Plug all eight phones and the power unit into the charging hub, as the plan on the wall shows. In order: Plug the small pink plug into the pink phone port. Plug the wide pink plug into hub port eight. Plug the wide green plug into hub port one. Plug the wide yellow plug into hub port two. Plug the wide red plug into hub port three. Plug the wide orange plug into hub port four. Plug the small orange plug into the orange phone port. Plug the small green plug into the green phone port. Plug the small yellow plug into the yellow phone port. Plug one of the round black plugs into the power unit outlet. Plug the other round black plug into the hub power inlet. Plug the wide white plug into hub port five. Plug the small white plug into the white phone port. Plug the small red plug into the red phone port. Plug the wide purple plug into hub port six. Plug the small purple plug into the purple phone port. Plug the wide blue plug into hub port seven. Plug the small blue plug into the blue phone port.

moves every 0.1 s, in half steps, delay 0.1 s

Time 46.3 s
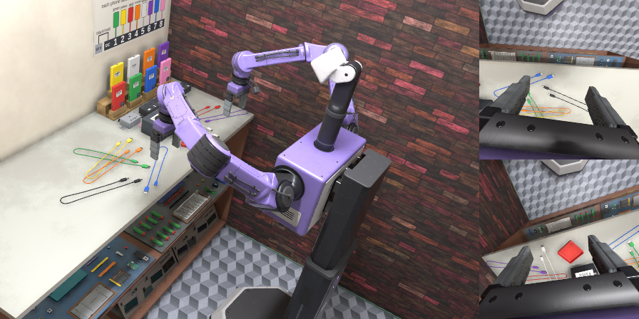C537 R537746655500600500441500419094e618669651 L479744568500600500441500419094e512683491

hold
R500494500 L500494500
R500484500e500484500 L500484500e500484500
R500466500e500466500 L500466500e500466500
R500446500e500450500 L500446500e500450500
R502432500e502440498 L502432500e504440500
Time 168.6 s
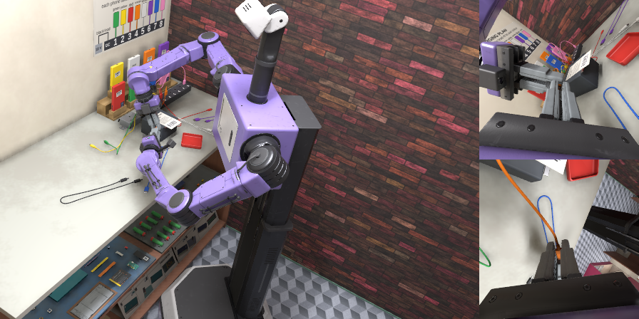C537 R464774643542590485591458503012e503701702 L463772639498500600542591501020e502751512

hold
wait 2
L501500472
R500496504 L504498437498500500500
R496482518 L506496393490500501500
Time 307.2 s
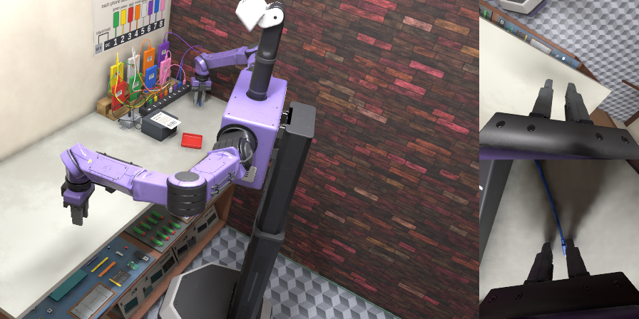C537 R500804757502600493597500526025e555708713 L429759493500600500483500402024e501686455

R505496510482500496500
R511500511482500496500
R513504507
R508508501
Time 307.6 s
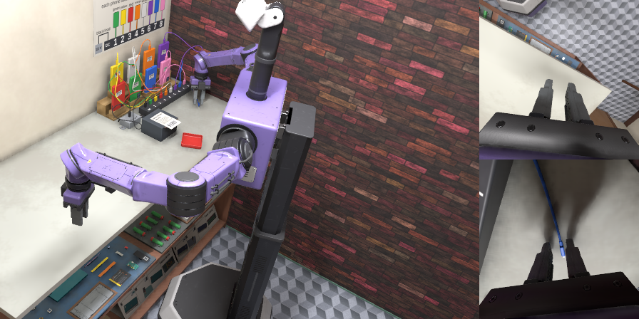C537 R500804758504599485597500526025e551710713 L428759493500600500483500402024e501686455

R504510500
R502508500
hold
hold
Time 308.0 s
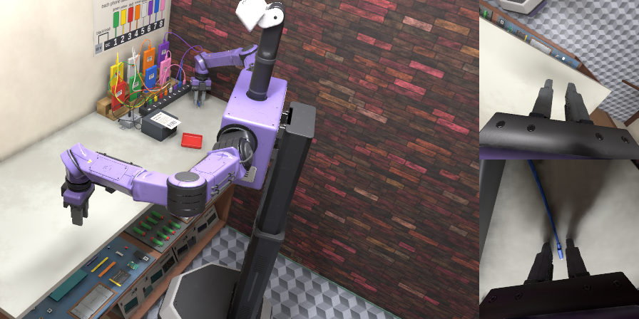C537 R501806758504599484597500526025e549711713 L428759493500600500483500402024e501686455

R500500500500500500475
R500500500
hold
hold
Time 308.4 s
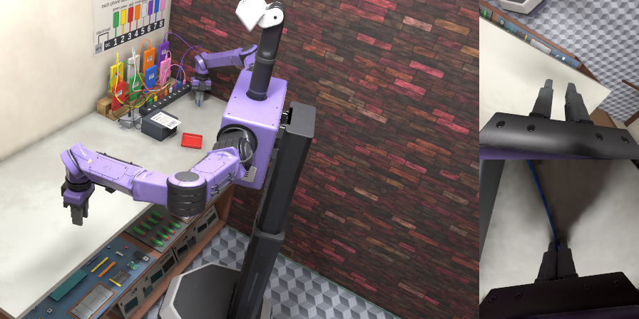C537 R501806758504599484597500526006e549711713 L429759493500600500483500402024e501686455

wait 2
R504482496 L511498527500500500492
R509462491 L522498558502498500500
R514436483 L538496601512486497500
R519420472498502498500 L551494634521472492500e480472518
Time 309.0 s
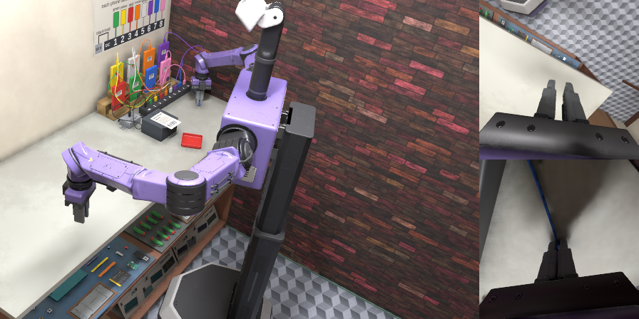C537 R501804757504599484597500526006e551710713 L429759496500600500483500402016e500685455

R520410460496504496500 L559494653531458485500e476474520
R519408446491506493500 L563494661538452480500e476478520
R516412434489508489500 L564494663542448476500e474484521
R513418424487508487500 L564492665544448474500e474486521
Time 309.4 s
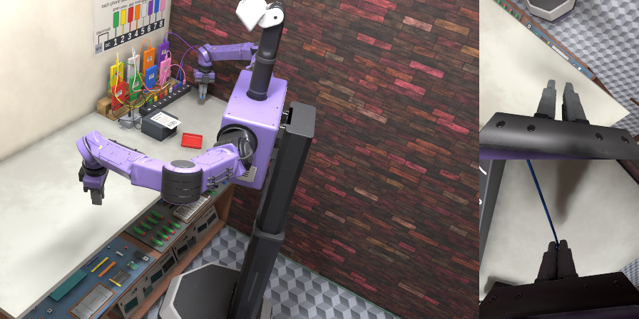C537 R504791752505598483597500524006e561703713 L438759518505599513501513401016e496680458

R508424417487510485500 L566492665543448470500e468490525
R506432411487510485500e529474491 L566492665543448468500e464492527
R501438407487510485500 L566492665543448464500e459494532
R499444404486510483500 L566494663541450462500e453498537
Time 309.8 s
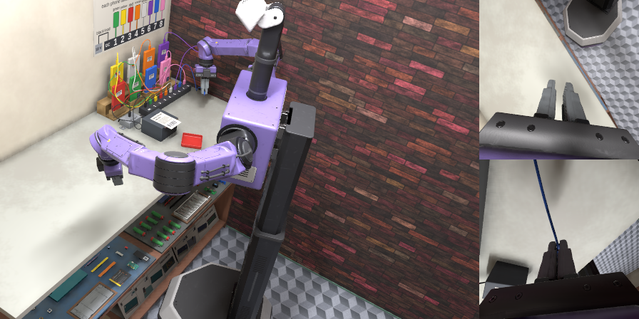C537 R506779740510597477598495519006e568699711 L448758543512592537531532410016e491678463

R494450398486512483500 L566494663538450460500e446500545
R492456396486512483500 L566494663538452458500e441506552
R490460394488512483500 L566492663536454456500e435510560
R488464393490512483500 L566492663534454455500e430518569
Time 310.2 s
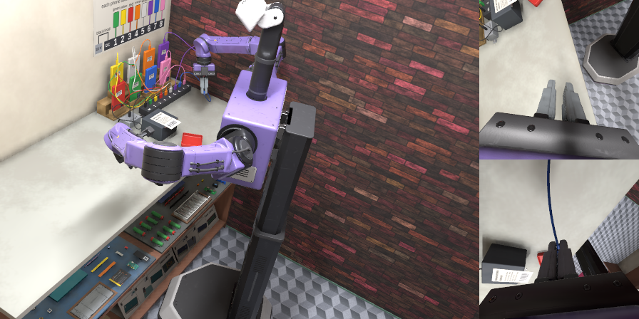C537 R505770725516594470598487514006e571696710 L458757569517580558560538430016e483676470

R486466393492510483500 L566492663532456455500
R484470391494510482500 L566494663532456453500
R482474391496510482500 L568494662530458451500
R478476392498512484500 L568496664530460451500
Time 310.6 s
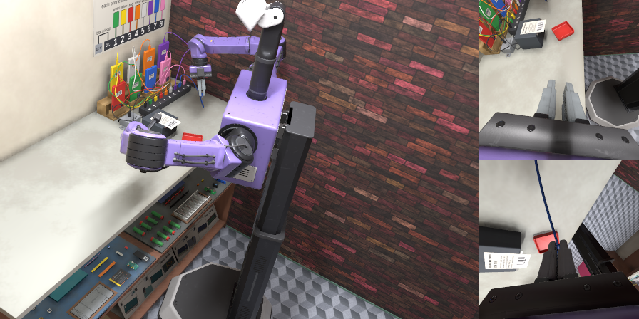C537 R503765709523591465597479509006e571696710 L468756594519564574582531452016e472679482

R476478392500512484500 L568496664528462451500
R474480396501510486500 L566496665527462449500
R478482412501508488500 L566496665527464449500
R482484433501506492500 L566496665527464449500e469626621
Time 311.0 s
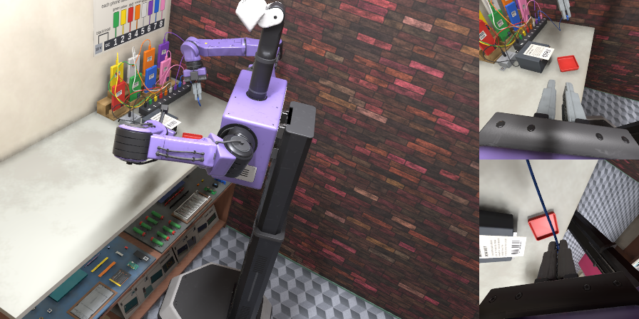C537 R500762692528589464596471503006e567698712 L478756620518548586596512474016e461689499

R488490459 L566498665527466449500e488644626
R494494478500502498500 L564498665529468447500e508656626
R499498492 L560500667529470449500
L554502664528474451500
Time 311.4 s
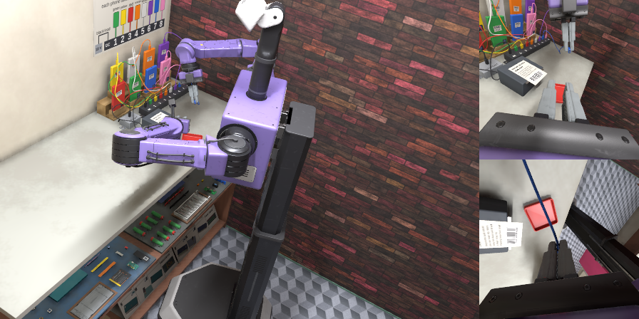C537 R497760683531588464594467500006e563700712 L489756645513532594599487491016e457709519

L541504641519480466500
L528506608
L516504567505494491500
hold
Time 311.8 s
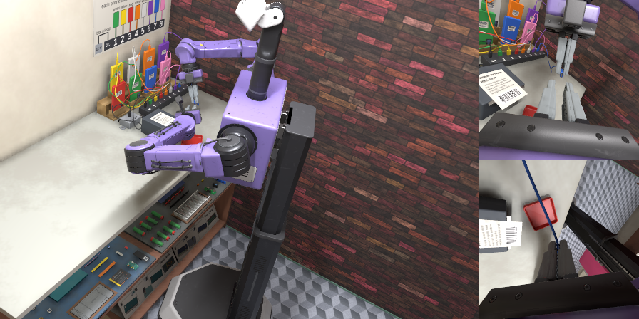C537 R497760683531588464594467500006e563700712 L496757668507519598595467499016e464728537

hold
hold
hold
hold
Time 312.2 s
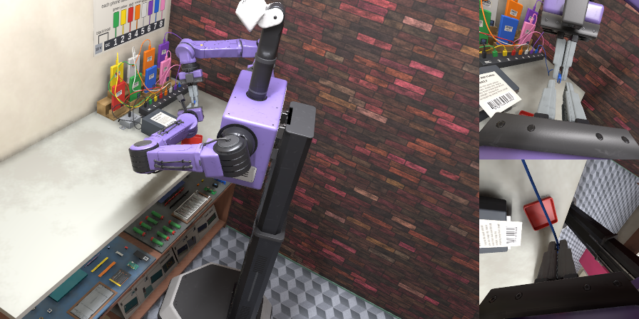C537 R497760683531588463594467500006e563700712 L497757672507517598594466500016e466731541

L499502508
L500502516
L500502524
L503502530
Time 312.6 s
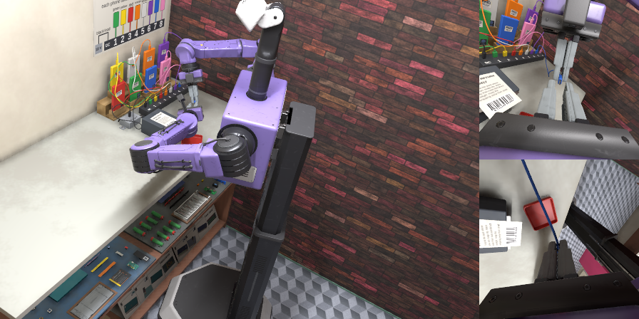C537 R497760683531588463594467500006e563700712 L497757674506517598594466500016e467731541

L503502532
L503502528
hold
L499500508
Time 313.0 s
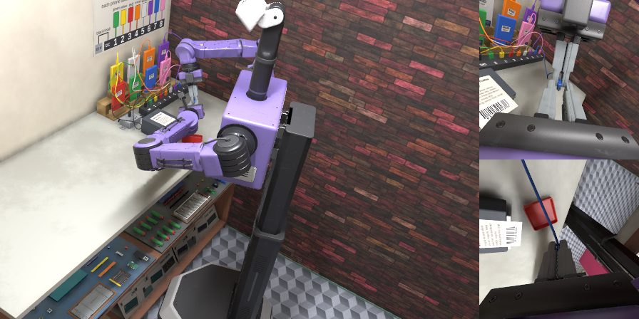C537 R497760683531588463594467500006e563700712 L497758679507517598594466500016e468731546

hold
L500500500500500500484
L500500500
hold
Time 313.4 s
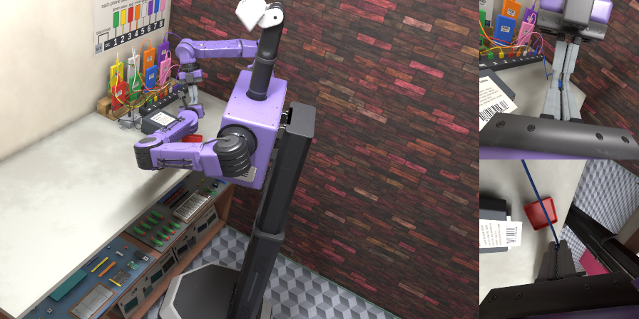C537 R497760683531588463594467500006e563700712 L497758679507517598594466500006e469731547

hold
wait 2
R500500498500500500514
hold
R500500500
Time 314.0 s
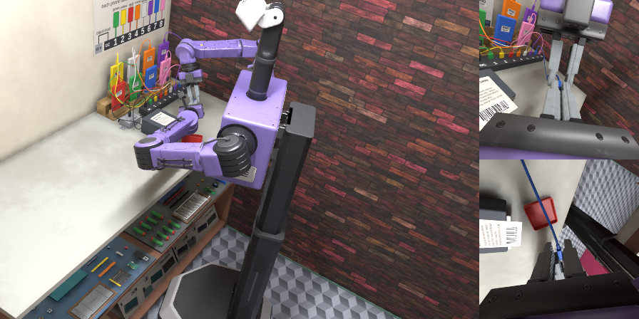C537 R497760683531588463594467500020e563700712 L497758679507517598594466500006e469731547

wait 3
L500500500502504520500
L500500500503510558500
L500500500507516596500
L500498500508522626500e485422528
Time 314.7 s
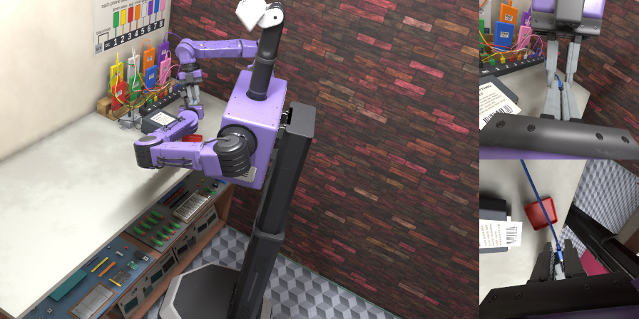C537 R497760683531588463594467500020e563700712 L497758679507517598598481497006e469730547

L500498500509526642500
L500498500510526648500
L498500498510526648500
L500500498510526646500e508414541
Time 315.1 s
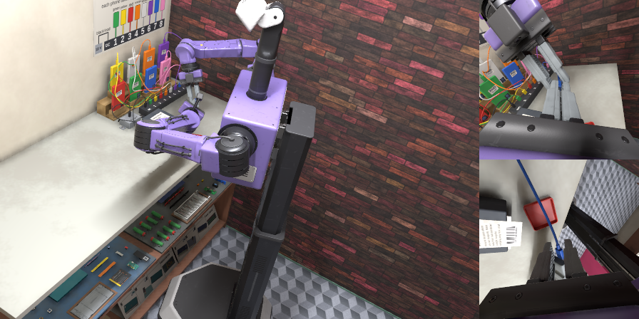C537 R497760683531588463594467500020e563700712 L497758680506517598583553485006e467718552

L500498498507522620500e506440526
L500500500505514578500
hold
hold
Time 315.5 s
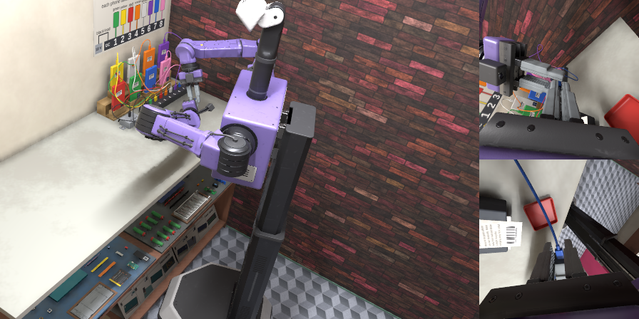C537 R497760683531588463594467500020e563700712 L497758679507517598536591482006e467707557

hold
hold
hold
R500498498500500500480
hold
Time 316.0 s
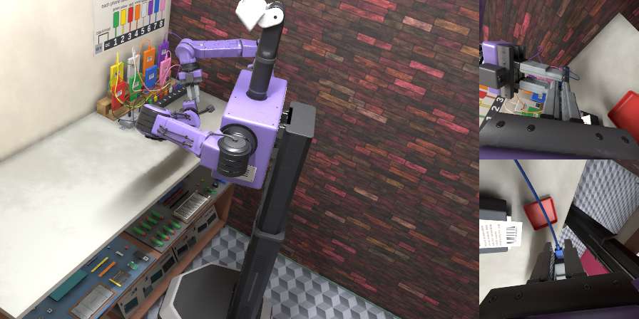C537 R497760683531588463594467500020e563700712 L497758679507517598533593482006e468707557

hold
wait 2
R502500500 L500500500
L500500500498500500518
hold
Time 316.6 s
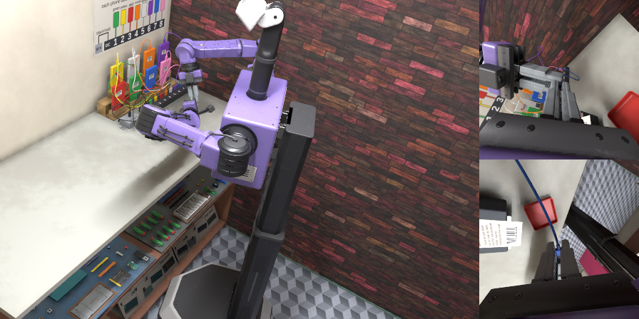C537 R497760683531588464594467500012e563700712 L497758679507517598533593482006e467707557

hold
hold
hold
hold
L498496476
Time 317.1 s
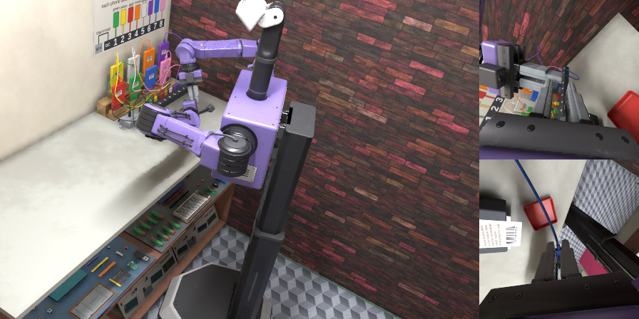C537 R498760683531588463594467500012e563700712 L497758679507518598533592481024e468707557

R498496502 L491492451
R488484519502498502500 L478490416501498492500
R474470539507496505500 L466488391502496482500
R458460566520484520500 L456490374503494470500
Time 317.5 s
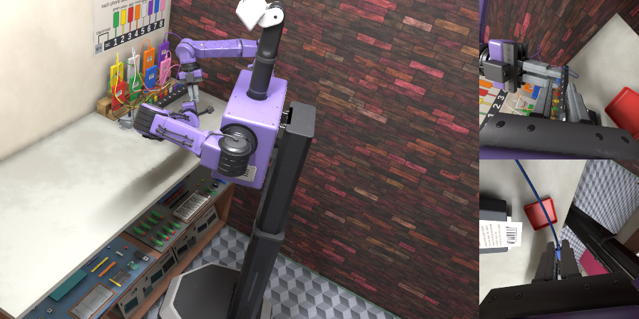C537 R497759684531588463594467500012e563700712 L496757674507518598534592481024e465705552

R448454585535472535500 L449492368505494463500
R445460596551462547500 L445494367506492459500
R447466595559458553500 L445496367506492459500
R450476591565456554500 L445496367506490457500
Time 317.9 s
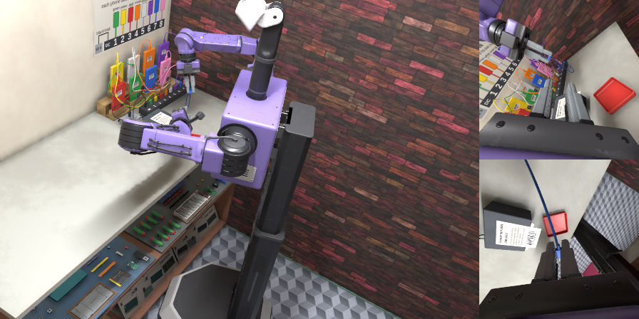C537 R490753695521596479598481508012e563699712 L488756654506515599550585484024e458708531

R452482589567456554500 L445496365506488457500
R452490587569456552500e557474483 L447496364504484457500
R452494585569456552500e562478480 L449496364504482457500
R450498585569454550500e560480478 L455496364500478458500
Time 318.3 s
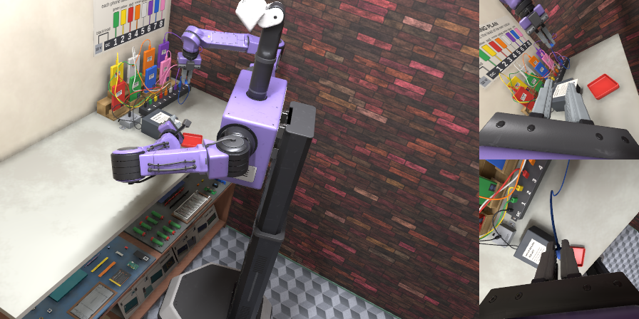C537 R482750710493599515596502528012e570697711 L480755633502511599569572490024e460714504

R448500583567454548500e554484479 L459496361498474458500
R446502583565454546500e546488480 L465494361496468458500
R442504586563454546500e537494484 L471490364494466460500
R436506586561456546500e523502492 L479490385495472468500
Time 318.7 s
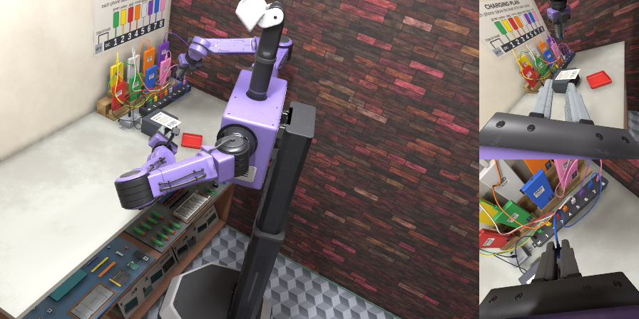C537 R474750723463582543585511552012e578694708 L473754612492512599583555500024e469714481

R430508587558456545500 L488492413496480476500
R428512583552458543500 L493496446
R425516579548460538500
R424520571541466534500
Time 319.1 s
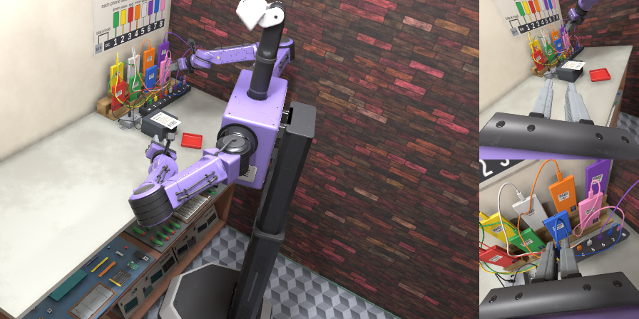C537 R464751738435554554568510573012e579696707 L471753596481517597590542510024e481710466

R422520566535470529500
R419520562531474525500
R417520558526478520500
R421520552519484512500
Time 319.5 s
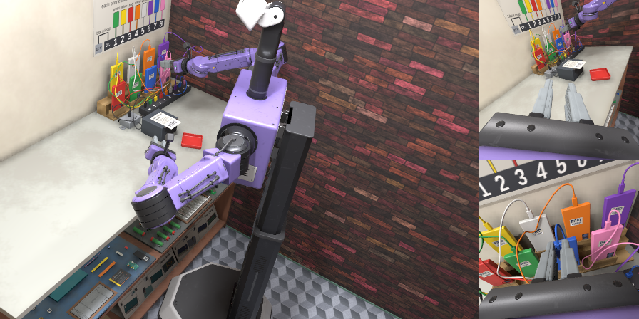C537 R452754749419530551554504584012e572702710 L470753595481517597590542511024e482710465

R430516543
R452510529
R475506514
hold
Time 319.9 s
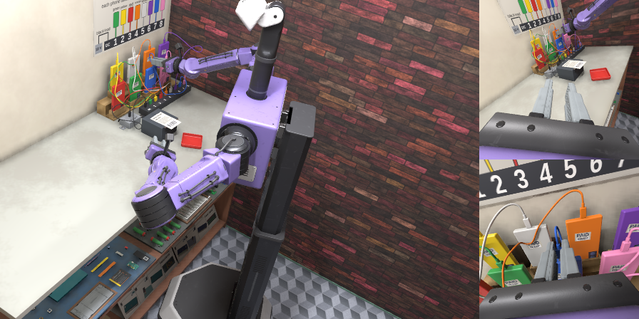C537 R440756757414521547548500588012e559705713 L470753595481517597590542511024e482710465

hold
hold
hold
R498504500500500502500
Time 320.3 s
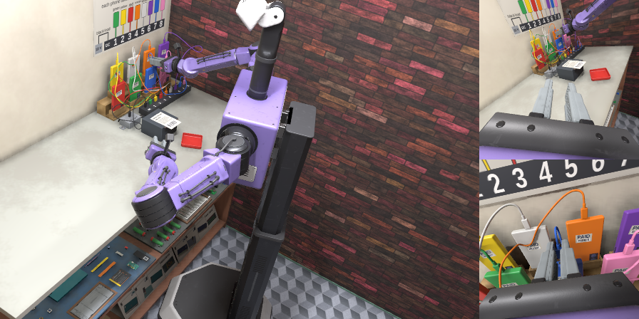C537 R439757757414521547548500588012e558705713 L470753595481517597590542511024e482710465

R498506498
R498512498
R498514498
R500516500
